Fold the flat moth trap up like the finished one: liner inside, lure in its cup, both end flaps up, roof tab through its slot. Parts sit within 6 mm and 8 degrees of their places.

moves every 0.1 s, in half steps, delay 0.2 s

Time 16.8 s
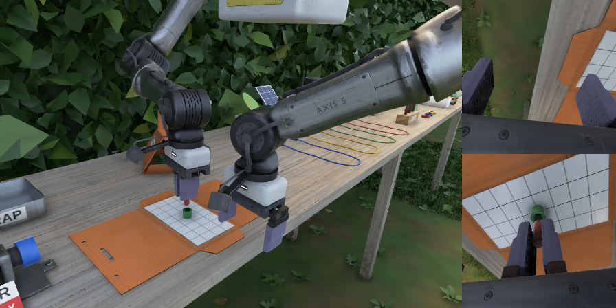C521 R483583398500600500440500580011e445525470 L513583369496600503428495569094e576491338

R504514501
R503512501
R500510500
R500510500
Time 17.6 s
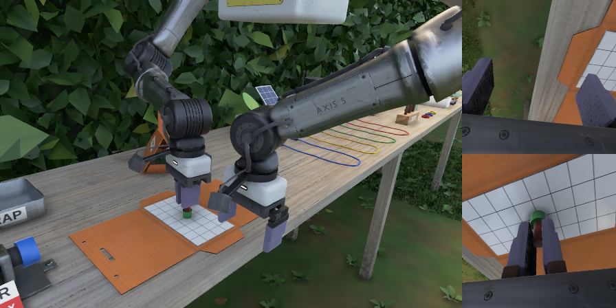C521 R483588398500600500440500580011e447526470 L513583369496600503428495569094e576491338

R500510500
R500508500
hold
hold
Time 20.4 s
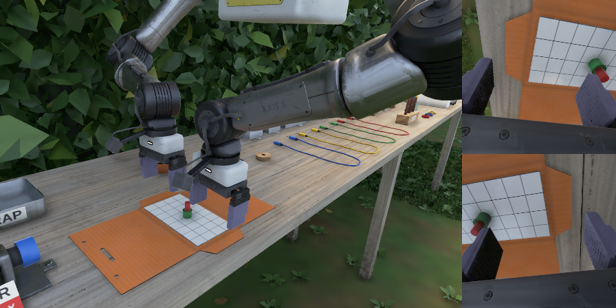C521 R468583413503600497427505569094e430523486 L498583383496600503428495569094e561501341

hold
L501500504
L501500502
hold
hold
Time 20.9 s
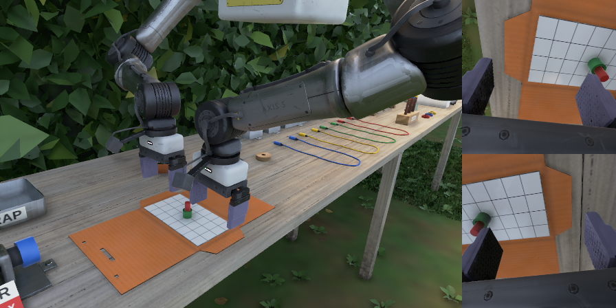C521 R468583413503600497427505569094e430523486 L498583384496600503428495569094e561501341

R500522500 L499520498
R502542499 L499540498
R504546501 L500544500
R502536499 L500536500
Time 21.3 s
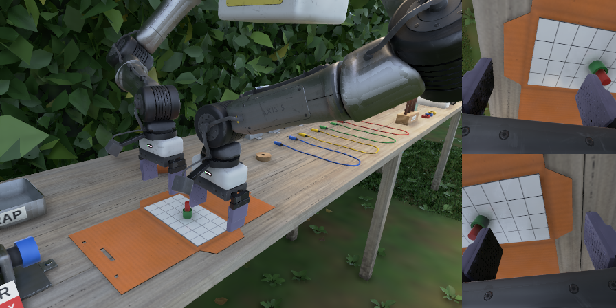C521 R467586413503600497427505569094e431524486 L498586383496600503428495569094e561502341

R499528498 L499530498
R500524500500502500500 L500524500
R500518500 L500518500
R500514500 L500514500
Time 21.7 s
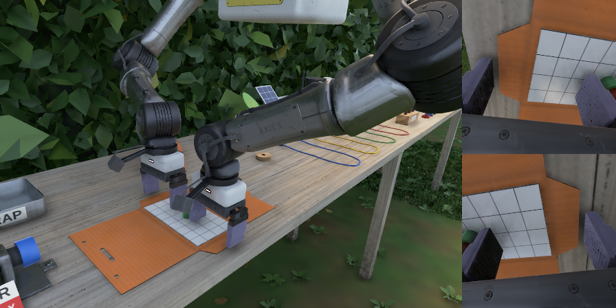C521 R468594412504600497428505569094e434526486 L498593383496600504428495569094e559505343

R503508497 L497506503
R504504494 L494504506500500500500
R508502493 L492502507
R509502495 L493502509
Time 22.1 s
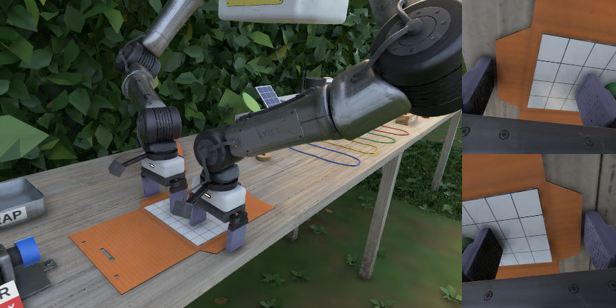C521 R468596412503600497428504569094e435527486 L498595383497600503428496569094e558507344

R510502499 L497502510
R511502502 L502502512
R515502506 L505502513
R515502507 L505502515
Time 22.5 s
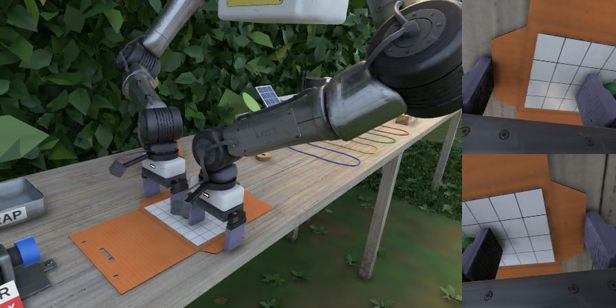C521 R468596412503600497428504569094e436527485 L498595384497600502428496569094e558507345

R513502506500500500500 L503500514500500500500
R510500503503500501500e501496491 L500500511499500498500
R508500499503500501500 L499500509499500496500
R508500499503500501500 L498500507
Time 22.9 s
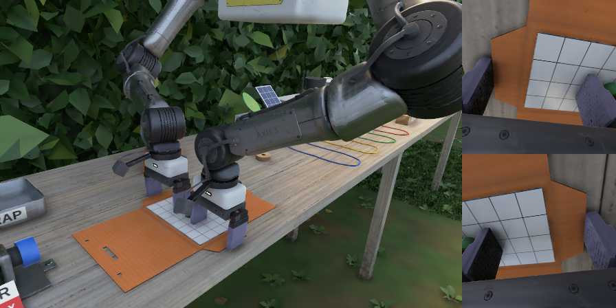C521 R470596413502600498428503569094e436528486 L499595385498600502428497569094e558508345

R503500503500500500500 L503500503
R500500506497500497500 L506500498503500503500
R498502505 L506502498
R498504501497500497500 L501504497503500503500
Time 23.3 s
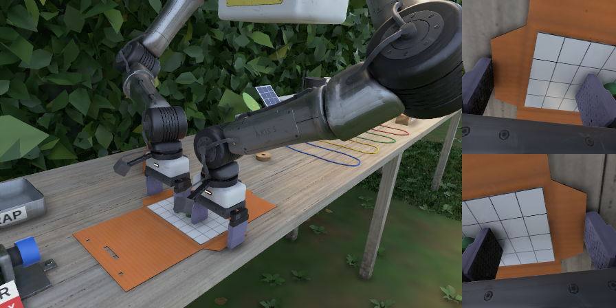C521 R470595413501600499428502569094e436527485 L499595385499600501428498569094e558508345

R501504497 L496504501
R503504497 L495502504
R506504494 L494502506
R508502493 L492502507
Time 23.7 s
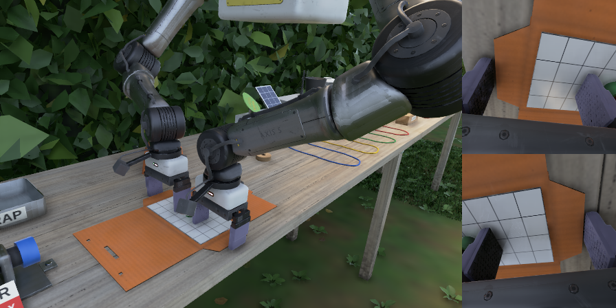C521 R470596414503600497428504569094e435527487 L500595385497600503428496569094e559507345

R507502495500500500500 L494500506500500500500
R507500495503500501500 L494500506497500499500
R507498495503500503500 L494498506497500497500
R507498495504500505500 L494498506496500495500
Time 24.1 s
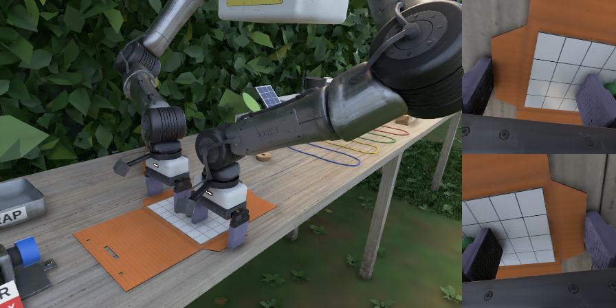C521 R470596413502600498428503569094e436527486 L499595386498600502428497569094e558508345

R507496495506500506500 L494496506494500494500
R508496493506500506500 L492496507494500494500
R508496493506500506500 L492496507495500493500
R507494495504500505461 L494496506497500497461
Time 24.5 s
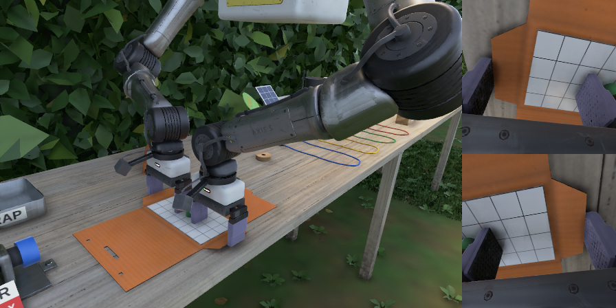C521 R470595413498600502428497569094e437527484 L499595386502600498427503569094e556508345

R496496506497500497500 L505496496503500503500
R478500521490500491500 L522498479510500509500
R475502526490500491500 L526500476510500511500
R481502519493500492500 L521502480507500508500
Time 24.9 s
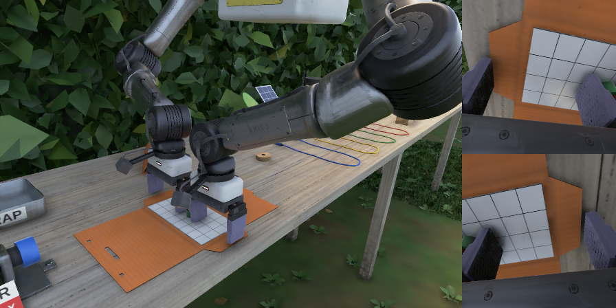C521 R470594414498600502428497569093e437527483 L499594385502600498427503569094e555508345

R488504513496500495500 L514504487504500505500
R490506508497500497500 L507506491
hold
R499500503
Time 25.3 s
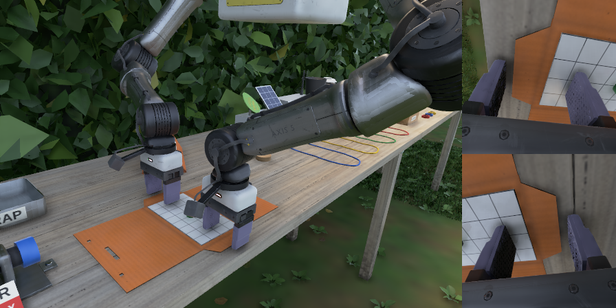C521 R466594417503600498428504569061e433527490 L503594382497600503427496569069e563505343

hold
R500500500
R500500500500500500539 L500500500500500500539
R505500496 L497498503
R509498490e502496487 L493496505
R511496488 L490496508
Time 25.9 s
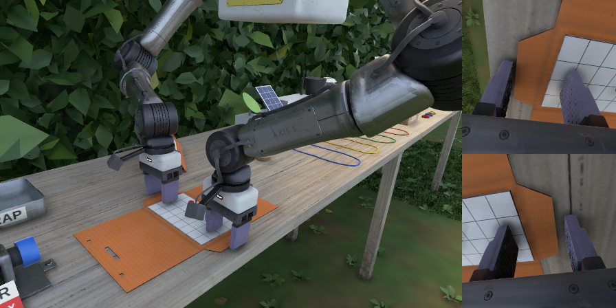C521 R465595418503600497428505569055e432527492 L504595381497600503427496569055e563504343

R511496488 L490496508500502500500
R511498490 L490498508
R511500490 L490500508
R509502490 L492504507
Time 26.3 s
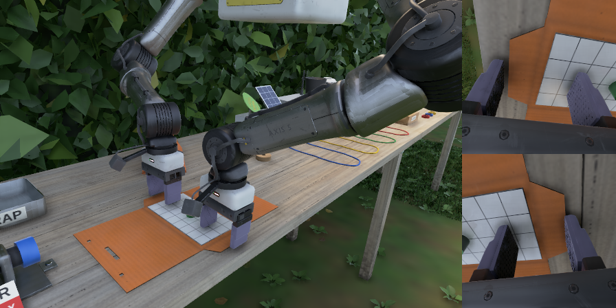C521 R468594416503600497428505569055e433526489 L502594383497600503428496569077e562505343

R508506493 L493506505
R505510496 L497510503
R504512499 L498510501
R503506497 L497506503
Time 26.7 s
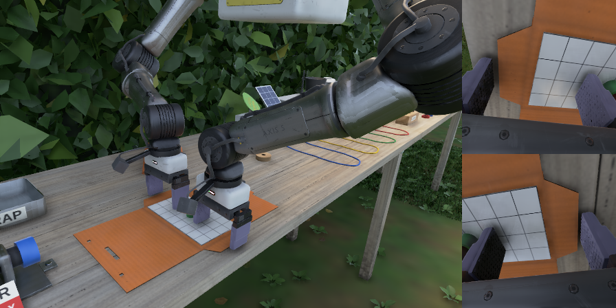C521 R470595414503600497428505569092e435527487 L500594384497600503428496569094e560506344

R506504494500500500500 L496502506
R510504492 L494502506
R510502492 L494502506
R507502495500500500500 L494500506500500500500
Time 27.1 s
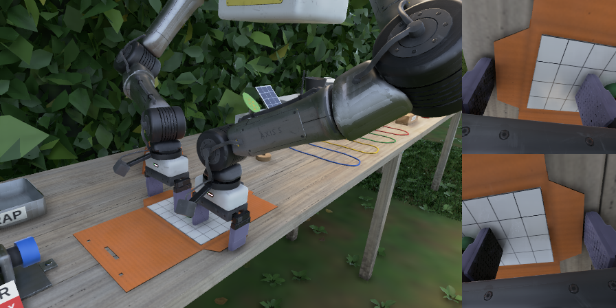C521 R470596413503600498428504569094e436527486 L499595385497600503428496569094e559507344

R507500495503500501500 L494500506499500498500
R507500495504500505500 L494498506497500497500
R509498495504500505500 L494498506496500495500
R509498495506500504500 L494496506494500494500
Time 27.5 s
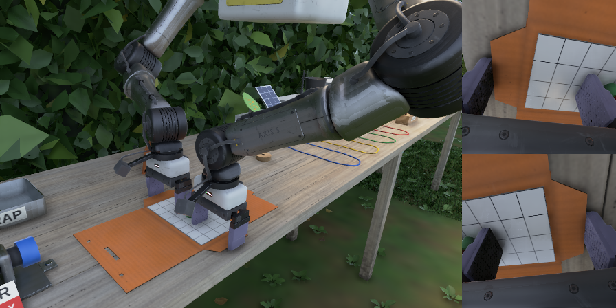C521 R470595413502600499428502569094e437527485 L499595385498600502428498569094e558507345

R509496495506500506500 L492496507494500494500
R510496492506500506500 L493496509496500495500
R510496492504500505500 L493496509496502495500
L493496509
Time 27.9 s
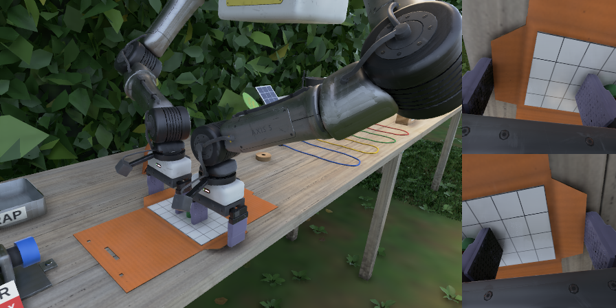C521 R471595413497600503428496569094e438527482 L499594385503600497428504569094e556508345

R509498495500500500500
hold
R505500496497500499461 L497500503503500503461
R494500508493500492500 L507500495507500508500
